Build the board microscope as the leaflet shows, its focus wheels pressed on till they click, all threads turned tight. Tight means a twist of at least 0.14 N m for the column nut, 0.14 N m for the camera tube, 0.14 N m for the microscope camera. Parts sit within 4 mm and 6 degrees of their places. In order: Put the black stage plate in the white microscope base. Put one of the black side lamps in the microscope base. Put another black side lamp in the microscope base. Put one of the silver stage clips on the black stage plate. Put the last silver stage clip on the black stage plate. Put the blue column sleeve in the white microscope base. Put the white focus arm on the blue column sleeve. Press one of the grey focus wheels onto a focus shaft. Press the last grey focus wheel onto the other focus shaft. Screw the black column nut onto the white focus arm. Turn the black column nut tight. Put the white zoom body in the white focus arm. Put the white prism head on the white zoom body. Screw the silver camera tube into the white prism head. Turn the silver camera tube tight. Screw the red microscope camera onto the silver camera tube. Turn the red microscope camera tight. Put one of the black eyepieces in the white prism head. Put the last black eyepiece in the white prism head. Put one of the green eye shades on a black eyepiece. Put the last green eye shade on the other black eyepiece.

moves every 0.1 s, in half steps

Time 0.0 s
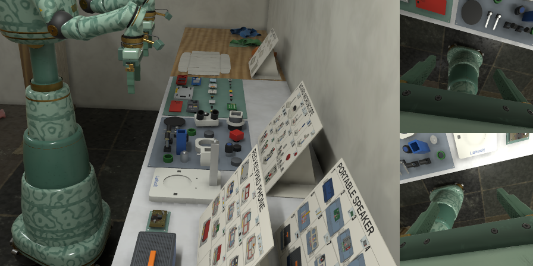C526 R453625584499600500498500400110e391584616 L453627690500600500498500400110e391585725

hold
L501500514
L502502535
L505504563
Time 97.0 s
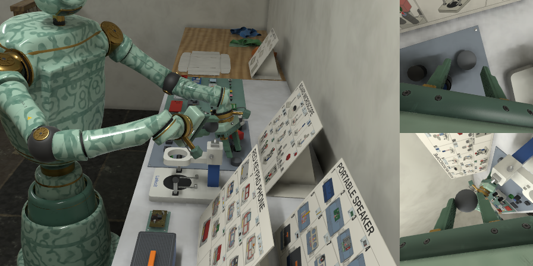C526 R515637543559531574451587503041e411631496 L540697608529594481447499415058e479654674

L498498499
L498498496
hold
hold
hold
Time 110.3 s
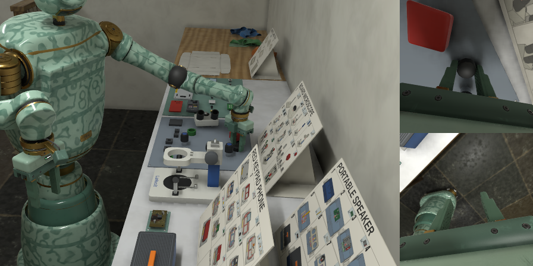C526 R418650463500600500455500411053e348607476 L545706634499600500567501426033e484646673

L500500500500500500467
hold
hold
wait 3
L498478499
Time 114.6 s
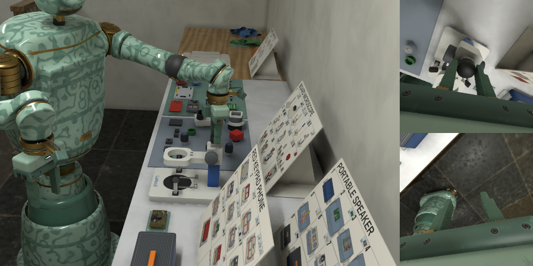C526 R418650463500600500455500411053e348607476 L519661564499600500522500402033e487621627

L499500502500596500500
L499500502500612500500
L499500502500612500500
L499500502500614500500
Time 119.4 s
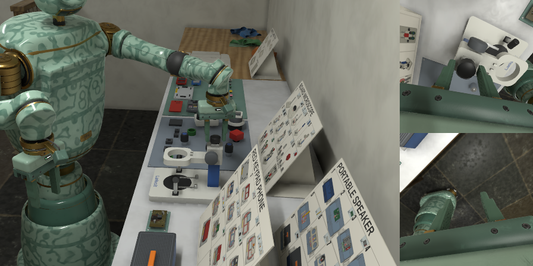C526 R418650463500600500455500411053e348607476 L519661564500600501403501477042e488618628

L499498502499386502500
L499498502500386500500
L500498500500388500500
L500498500498386499500
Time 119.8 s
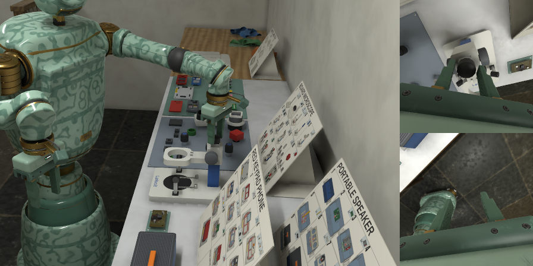C526 R418650463500600500455500411053e348607476 L519661564500600501445501417042e489615629

L499498502498390499500
L499500502500412500500
L500498500499440502484
L500498500499470502500
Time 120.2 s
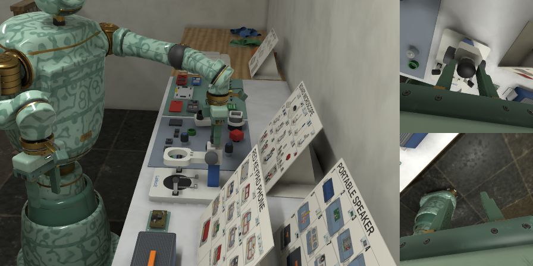C526 R418650463500600500455500411053e348607476 L519661564500600501514501401040e490612630

L499498502500490500500
hold
L499498502500510500492
L499498502500550500500
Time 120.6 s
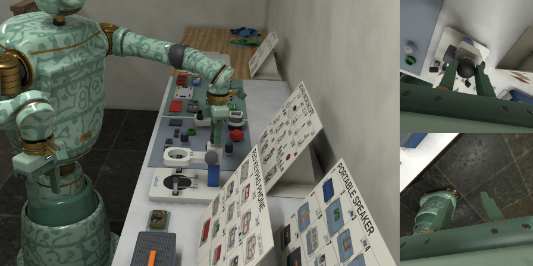C526 R419650463500600500455500411053e348607476 L519661564499600501520501402033e490612630

L499500502500590500500
L499500502500610500500
L499500502500614500500
L499500502500614500500
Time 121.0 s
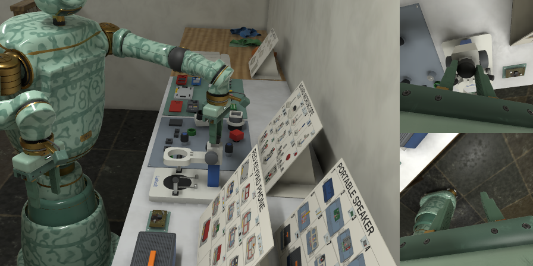C526 R418650463500600500455500411053e348607476 L519661564500600501447501415033e489615629

L499500502500614500500
L499500502500614500500
L499500502500614500500
L499500502500614500500e494520492
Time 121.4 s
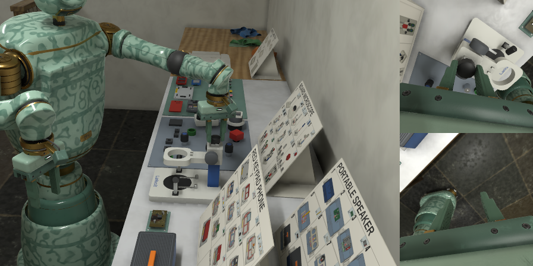C526 R418650463500600500455500411053e348607476 L519661564500600500401500484033e488618628

L499500502500614500500
L499500502500614500500
L499500502500612500500
L499500502500614500500
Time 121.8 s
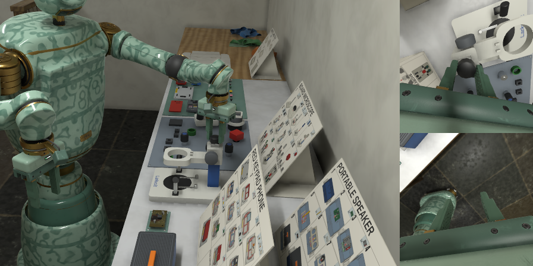C526 R418650463500600500455500411053e348607476 L519661564500600500423500564033e487622627

L500500503501614498500
L502500501501614498500
L502500501500614500500
L500500500500614500500
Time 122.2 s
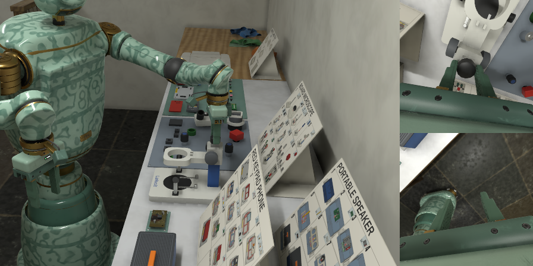C526 R418650463500600500455500411053e348607476 L519661564500600500498500600033e486624626

L500500500500614500500
L500500500500614500500
L500500500500614500500
L500500500500614500500
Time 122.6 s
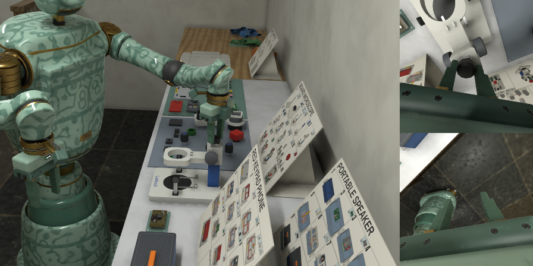C526 R418650463500600500455500411053e348607476 L519661564499600500567501575033e484626625

L500500500500610500500
L500500500500588500500
L500500500500562500500
L500500500498532499500
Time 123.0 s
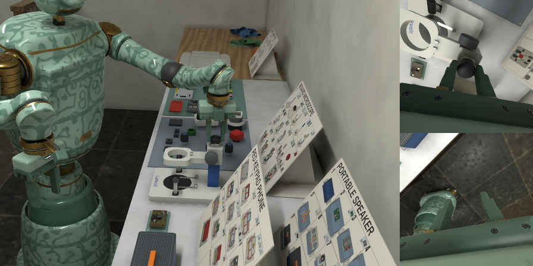C526 R418650463500600500455500411053e348607476 L519661564499600500600501507033e483627623

L500500500498510499500
hold
hold
L500500500500500500510
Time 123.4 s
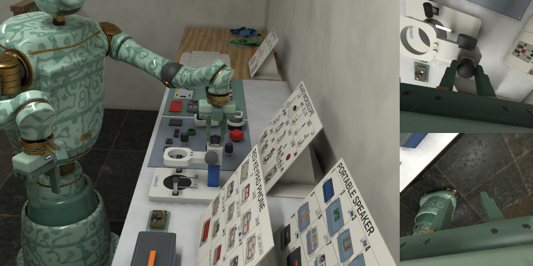C526 R418650463500600500455500411053e348607476 L519661564499600500600501503033e483627623

L500500500500500500508
hold
hold
L499498502500474500500e497504497
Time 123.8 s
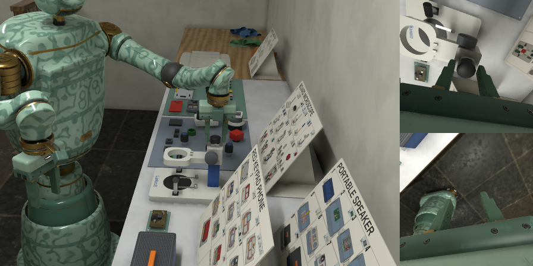C526 R418650463500600500455500411053e348607476 L519661564499600500600501503041e483627623

L499498502500428500500
L498498499500398500500
L500498500501388498500
L500498503501386498500
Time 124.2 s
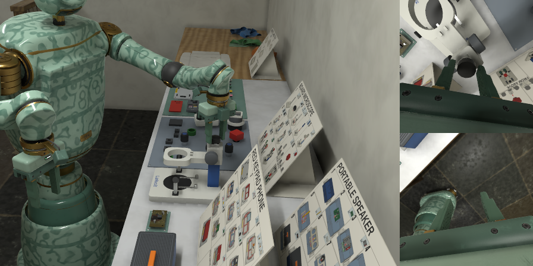C526 R418650463500600500455500411053e348607476 L519661564500600500577500564041e484626624

L499498502498386499500
L499500502498386499500
L499500502500386500500
L500498500499386502500
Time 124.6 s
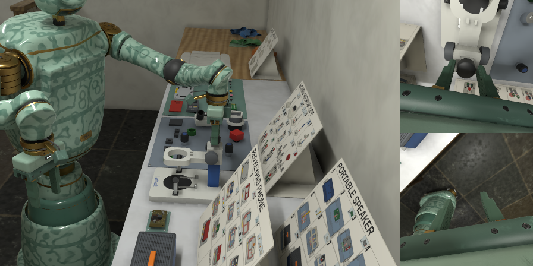C526 R418650463500600500455500411053e348607476 L519661564501600500502500600041e486625626

L500498500499386502500
L499498502500386500500
L499498502500386500500
L500498500500386500500
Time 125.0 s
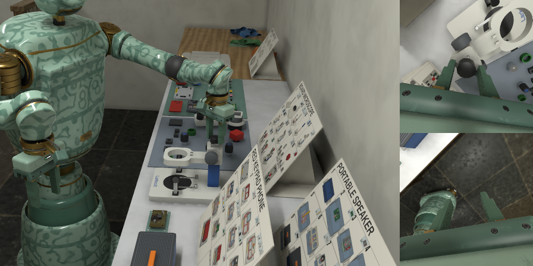C526 R418650463500600500455500411053e348607476 L519661564501600500433500575041e487622627

L499500502500386500500
L499498502500386500500
L499498502499386502500
L499498502499386502500
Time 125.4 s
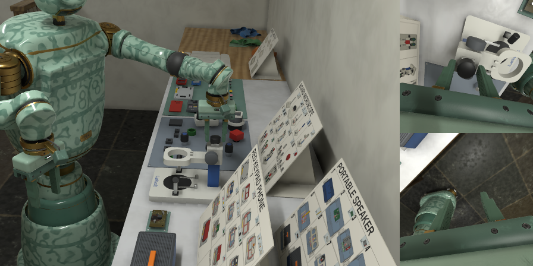C526 R418650463500600500455500411053e348607476 L519661564500600501401500488041e488619628

L500498500500386500500
L500500500500386500500
L499498502500386500500
L499498502500388500500e502492504
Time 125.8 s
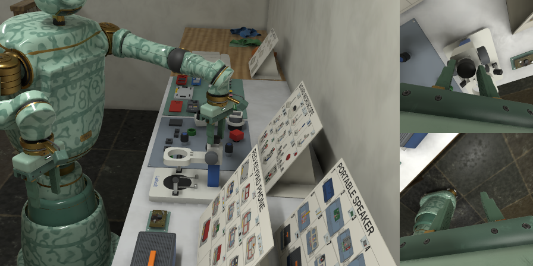C526 R418650463500600500455500411053e348607476 L519661564500600501445501417041e489615629

L497498500498388499500
L498500499498400499500
L502498501500424500500
L500498503499454502485
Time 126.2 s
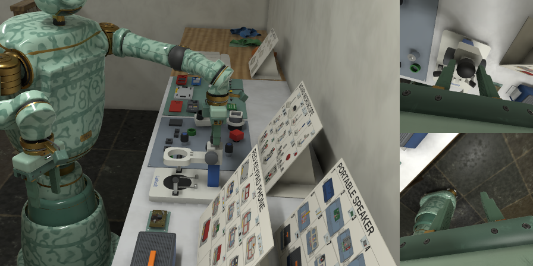C526 R418650463500600500455500411053e348607476 L519661564500600501513501401041e489613629

L499498502499480502500
hold
hold
L499500502500526500500
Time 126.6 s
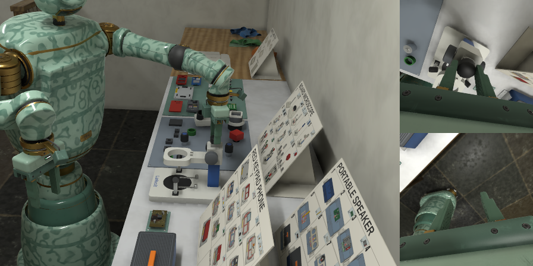C526 R418650463500600500455500411053e348607476 L519661564499600500522501402033e489613630

L499500502500572500492
L499500502500604500500
L499500502501612498500
L499500502501614498500
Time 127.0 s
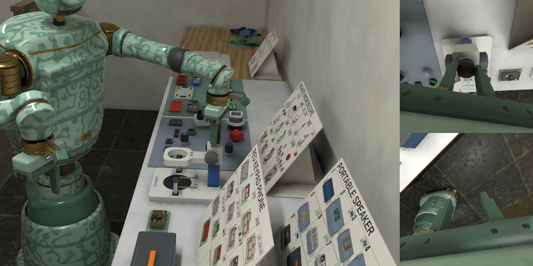C526 R418650463500600500455500411053e348607476 L519661564499600501467500406033e489616629

L499500502500614500500
L499500502500614500500
L499500502500614500500
L499500502500614500500
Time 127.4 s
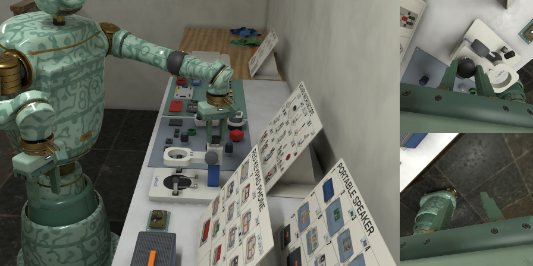C526 R418650463500600500455500411053e348607476 L519661564500600500403500474033e488619628

L499500502501614498500
L499500502501614498500
L499500502500612500500
L499500502500614500500
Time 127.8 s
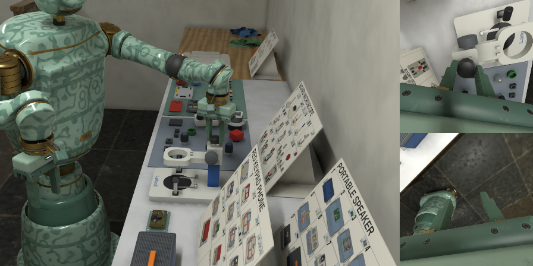C526 R418650463500600500455500411053e348607476 L519661564500600500411500547033e487621627

L499500502500614500500
L499500502500614500500
L499500502500614500500
L500500500500614500500
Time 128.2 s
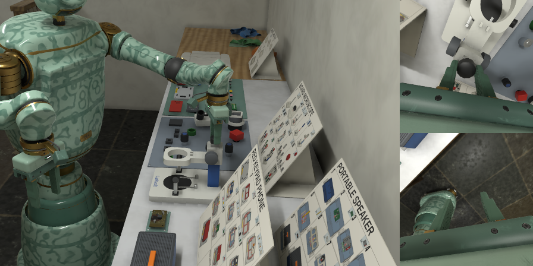C526 R418650463500600500455500411053e348607476 L519661564500600500488500599033e486624626

L500500500500614500500
L500500500500614500500
L500500500500614500500
L500500500500614500500
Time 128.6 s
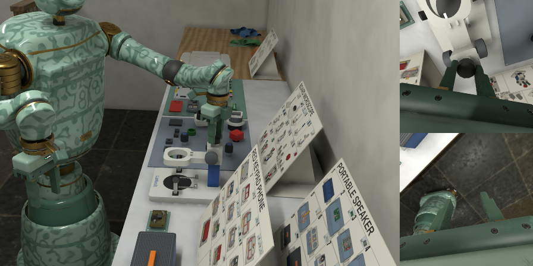C526 R418650463500600500455500411053e348607476 L519661564499600500559501581033e485626625

L500500500500614500500e488514490
L500500500500598500500
L500500500500574500500
L500500500500546500500
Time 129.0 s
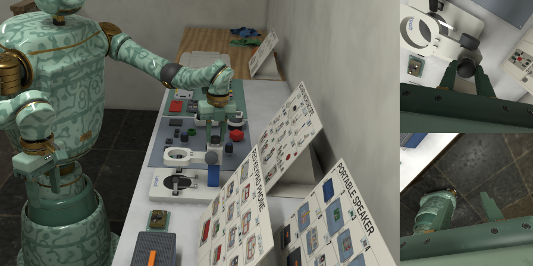C526 R418650463500600500455500411053e348607476 L519662564499600500599501512033e483628623

L500500500500520500500
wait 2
L500500500500500500510
L500500500500500500509
hold
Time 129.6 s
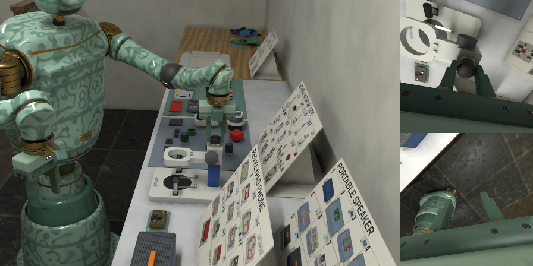C526 R418650463500600500455500411053e348607476 L519662564499600500600501502033e483628623

hold
hold
hold
L499498502498490499500
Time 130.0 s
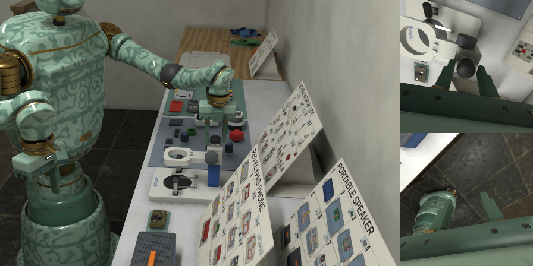C526 R419650463500600500455500411053e348607476 L519662564499600500600501502042e483628623

L499498502498452499500
L499498502500410500500
L500498500500390500500
L500498500500386500500
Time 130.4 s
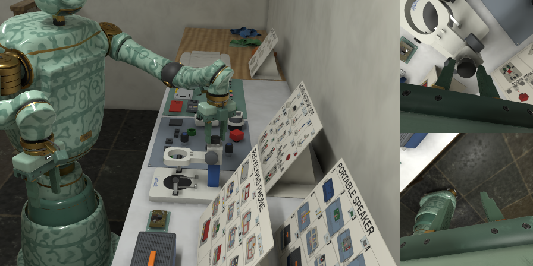C526 R418650463500600500455500411053e348607476 L519662564500600500583500555042e484627624

L499498502500386500500
L499498502500386500500
L499500502500386500500
L499500502500386500500
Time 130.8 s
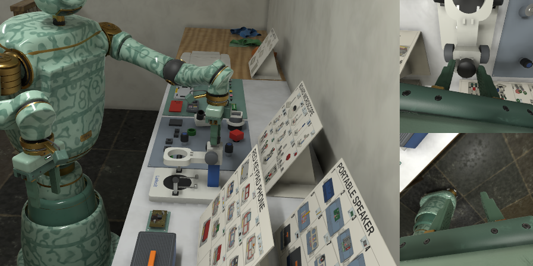C526 R418650463500600500455500411053e348607476 L519662564500600500513500599042e485625626

L500498500500386500500
L500498500500388500500
L499498502500388500500
L499498502498386499500
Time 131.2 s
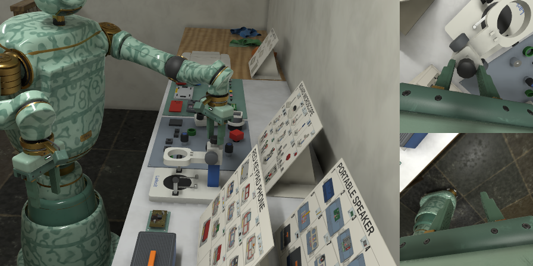C526 R418650463500600500455500411053e348607476 L519662564500600501434500575042e487622627

L499498502498384499500
L499500502499386502500
L500498500499388502500e501492498
L500498500500388500500
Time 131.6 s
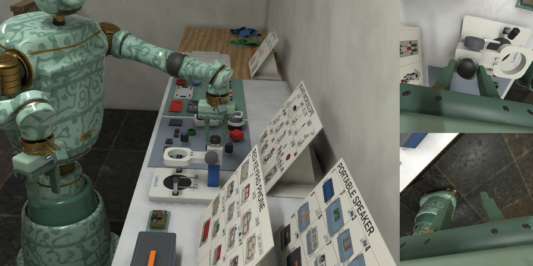C526 R418650463500600500455500411053e348607476 L519662564500600500400500499042e488620628

L499500502500386500500
L499500502500386500500
L499498502500386500500
L499498502500386500500
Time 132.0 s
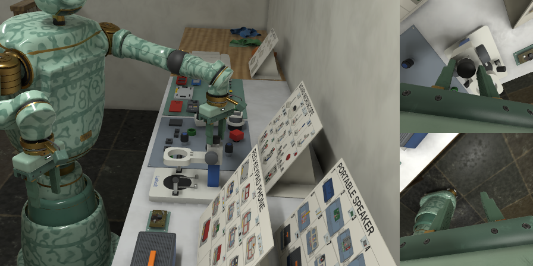C526 R418650463500600500455500411053e348607476 L519662564500600501436501423042e488617628

L500498500497386500500
L500498500497390500500
L499498502500412500500
L499498502500440500484
